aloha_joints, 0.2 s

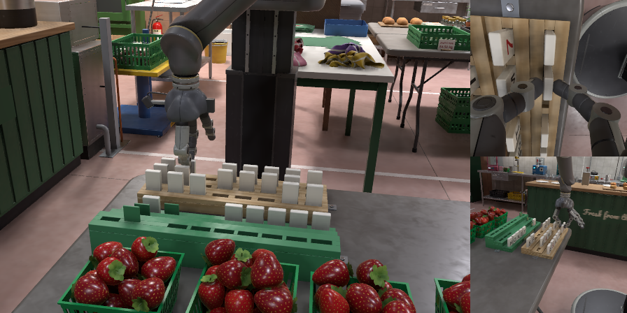R joints -34 80 -47 120 88 56 76, 440 -94 66, -2 0 -100, -100 -4 2, 9, tips 0 -18 176, 30 124 157, 0 14 179, -30 125 157. Torso joints 926. Base. Camera 1423 217 500, -91 -18 -38, -20 98 2
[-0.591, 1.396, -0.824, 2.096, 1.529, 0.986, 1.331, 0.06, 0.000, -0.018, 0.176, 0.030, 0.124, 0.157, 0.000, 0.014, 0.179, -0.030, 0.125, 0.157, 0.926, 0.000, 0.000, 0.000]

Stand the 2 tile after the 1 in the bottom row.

[-0.592, 1.393, -0.826, 2.098, 1.526, 0.986, 1.332, 0.04, 0.000, -0.018, 0.176, 0.030, 0.122, 0.159, 0.000, 0.011, 0.178, -0.030, 0.122, 0.159, 0.926, 0.000, 0.000, 0.000]
